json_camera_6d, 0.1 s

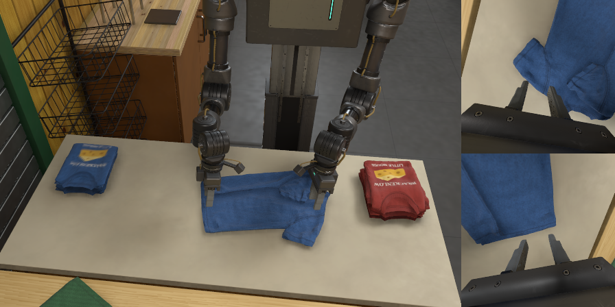R -69 139 1453, -11 81 57, 13 58 -80, 42. L 263 147 1429, -10 82 56, -13 -57 81, 39. Base. Camera 1205, 0 -72 -69
{"right": {"position": [-0.069, 0.139, 1.453], "rotation": [0.986, 0.012, 0.165, 0.127, 0.582, -0.803], "gripper": 0.042}, "left": {"position": [0.263, 0.147, 1.429], "rotation": [-0.986, -0.005, -0.164, -0.131, -0.571, 0.810], "gripper": 0.039}, "base": [0.000, 0.000, 0.000]}

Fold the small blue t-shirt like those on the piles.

{"right": {"position": [-0.067, 0.167, 1.439], "rotation": [0.990, -0.045, 0.134, 0.131, 0.644, -0.753], "gripper": 0.042}, "left": {"position": [0.258, 0.185, 1.409], "rotation": [-0.989, 0.047, -0.138, -0.136, -0.641, 0.755], "gripper": 0.039}, "base": [0.000, 0.000, 0.000]}
